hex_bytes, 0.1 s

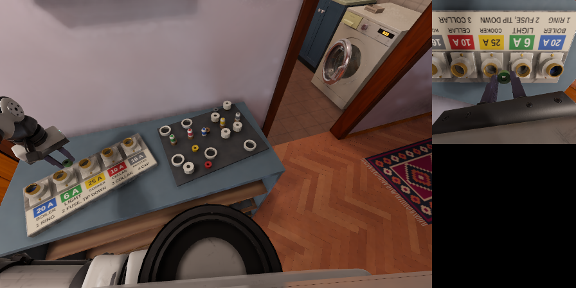R -514 508 304, 1 100 0, -64 0 -77, 26. Base. Camera 1418, 0 80 60, 100 0 0

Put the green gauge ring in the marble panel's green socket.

7D98948008007FB7E2D7B800800800
